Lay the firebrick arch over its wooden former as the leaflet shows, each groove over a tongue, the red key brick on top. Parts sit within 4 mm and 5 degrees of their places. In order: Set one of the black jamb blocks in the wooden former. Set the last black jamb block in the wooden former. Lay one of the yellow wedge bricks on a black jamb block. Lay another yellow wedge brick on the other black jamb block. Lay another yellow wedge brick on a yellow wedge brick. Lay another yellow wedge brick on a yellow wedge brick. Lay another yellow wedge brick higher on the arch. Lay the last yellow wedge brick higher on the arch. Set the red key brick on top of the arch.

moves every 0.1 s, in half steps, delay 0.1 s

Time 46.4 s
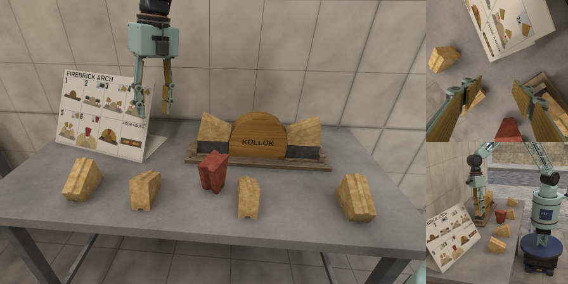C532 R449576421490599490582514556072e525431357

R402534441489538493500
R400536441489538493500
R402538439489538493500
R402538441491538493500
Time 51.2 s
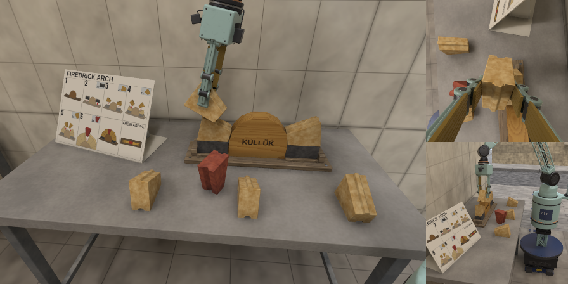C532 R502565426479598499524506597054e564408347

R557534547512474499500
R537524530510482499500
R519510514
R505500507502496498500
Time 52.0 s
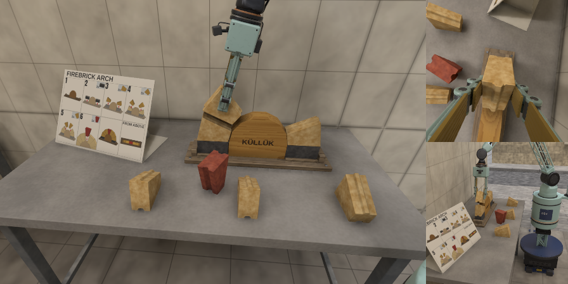C532 R511571434478598502509500600054e567410353

R500504498
R500514498
R498520500
R500518500
R500512500
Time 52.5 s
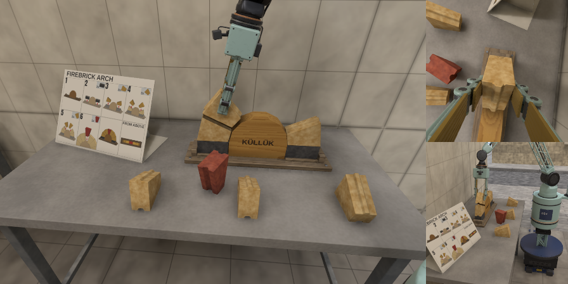C532 R510575434478598502509500600054e566412355

R502510498
R500504498
R500508500500502500530
hold
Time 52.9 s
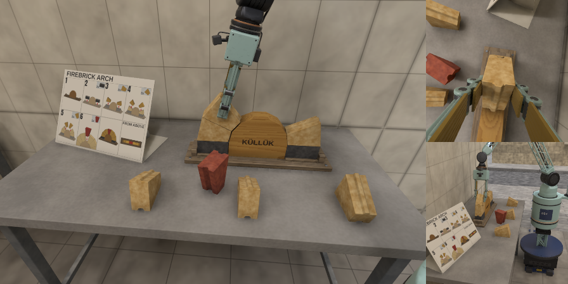C532 R510577433478597502510500600054e566412356

hold
hold
hold
hold
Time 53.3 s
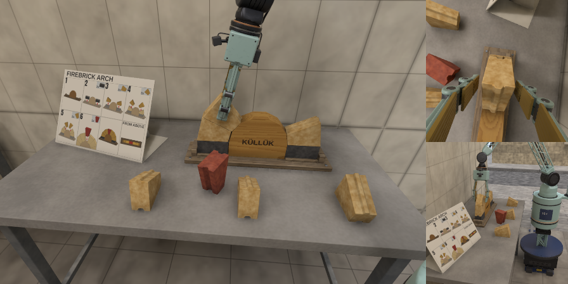C532 R510578434478598502510500599084e565412356

hold
hold
R516488500498508498500
R532476500497520494500
R545466495495530491500
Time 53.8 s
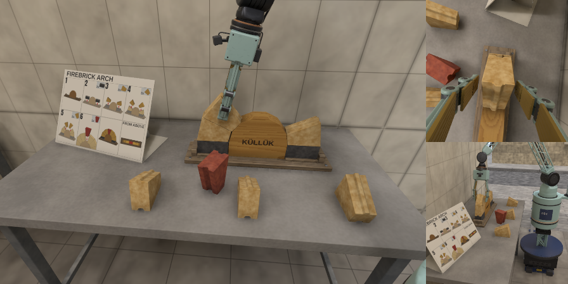C532 R513576433480598502516501599084e567411355

R545468491493536491500
R542472484491538491500
R535478476491540491500
R526486461493540491500
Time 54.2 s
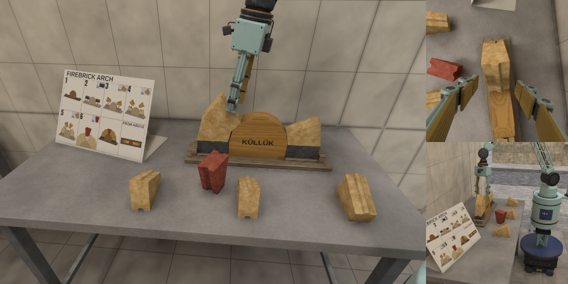C532 R522570430485599502542505591084e571407349

R520492446495540491491
R513502433495540491500
R508508426493540493488
R505514422493540493500
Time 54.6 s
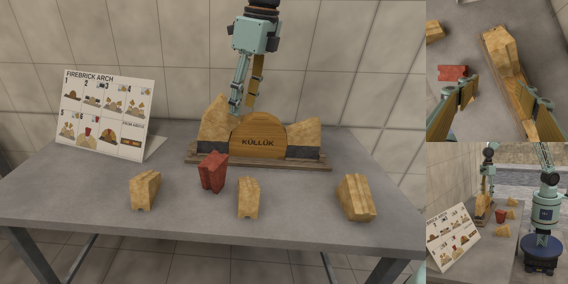C532 R525570417490599502567505574074e571403340

R503518420494540495500
R503528420494540495500
R503534422494540495500
R500540426494538495500
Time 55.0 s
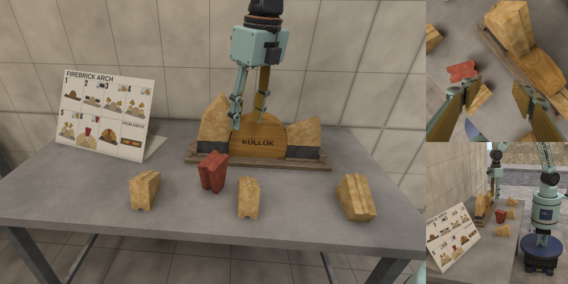C532 R525575401494600502585504552072e570401334

R502542426494540497500
R502546430494540497500
R501546434494540497500
R501544438496540496500
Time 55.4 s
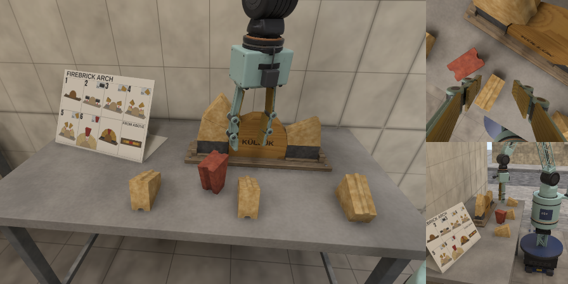C532 R525585387497600502597503525072e565402332

R503542440496540496500
R502538446496538498500
R501534456496536498500
R500524468498528500500
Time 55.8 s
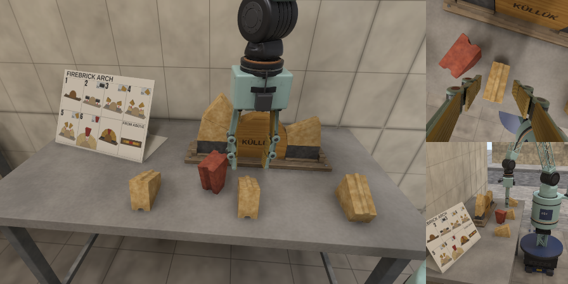C532 R526593376500600501600500497072e560403333

R500516478498518500500
R501508488498508500500
hold
R500500500
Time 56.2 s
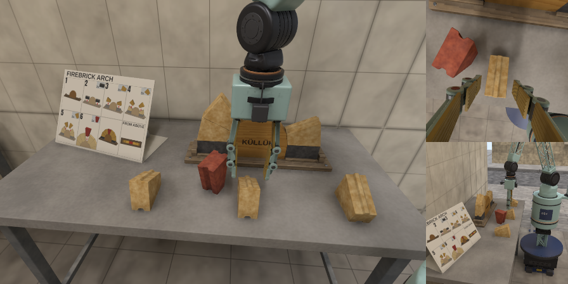C532 R526595373500600501599500489072e558404333

hold
R500504502
R500520500
R500540500
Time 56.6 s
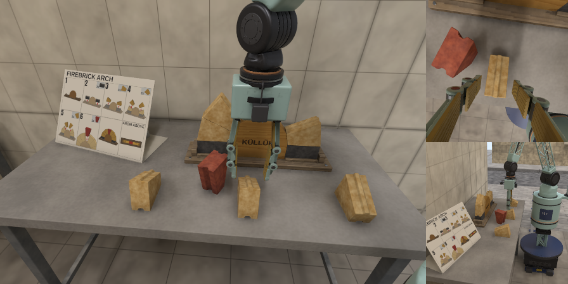C532 R526596373500600500599500489072e557405335

R500560500
R500568500
R500564500
R500552498502500500469
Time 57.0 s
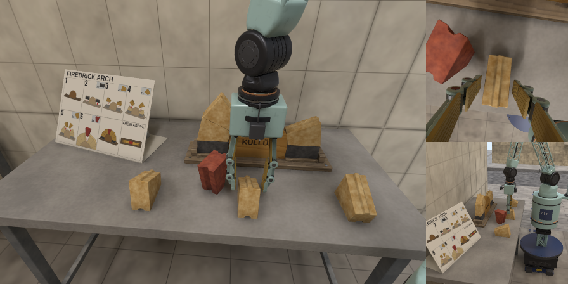C532 R526609373501600500599499489072e548413345

R500530500
R498512500
R500502500500500502500
hold
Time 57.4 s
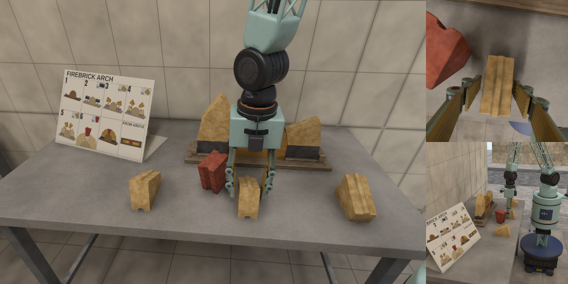C532 R525614373500600500599500489072e545415348

hold
hold
hold
hold
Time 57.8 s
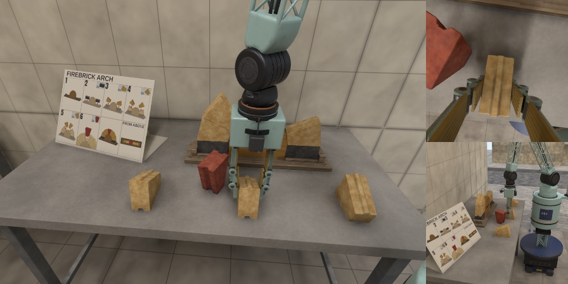C532 R526614373500600500599500489054e546415349

R511486507500488496500
R525472515499476492500
R536456520497468490500
R541450527497464488500
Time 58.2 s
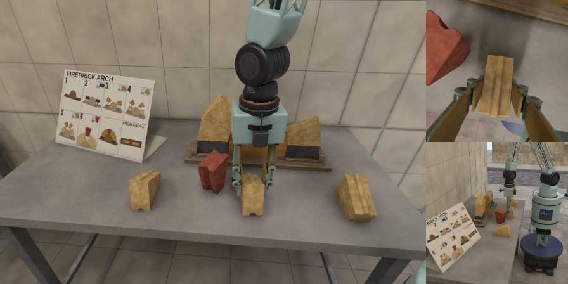C532 R530610375504600499600496503054e549413347

R547440529498462486500
R553438534500462486500
R555436534498462486500
R558440537496460485500
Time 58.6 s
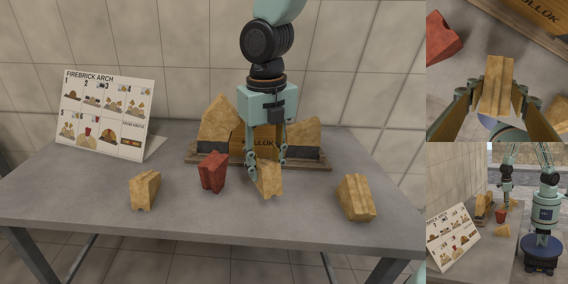C532 R540598381512599498595489530054e558407342

R558438539494460485500
R560438541494462485500
R558436543494462485500
R557440545494462485500
